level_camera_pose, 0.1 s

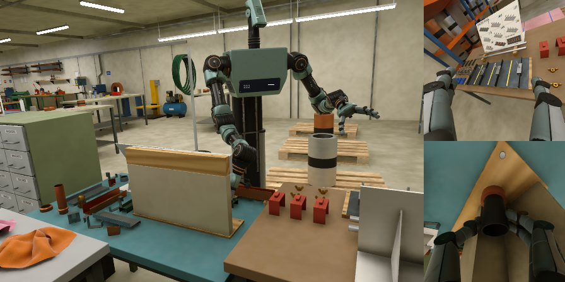R 3 525 1080, -47 88 -7, 15 0 -99, 37, tips 0 -28 145, 12 26 146, -12 28 146. L 612 248 1200, 4 39 -92, -84 52 18, 126, tips 0 75 145, 12 -74 147, -12 -74 147. Base. Camera 614, -1 23 97, 100 6 0
R501631520453588493515500401037t500500500i500500500m500500500 L653562550504539408416552518126t500500500i500500500m500500500 B500500500

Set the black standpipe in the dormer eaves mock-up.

R500632520456590493515500401022t500525492i500481494m500480493
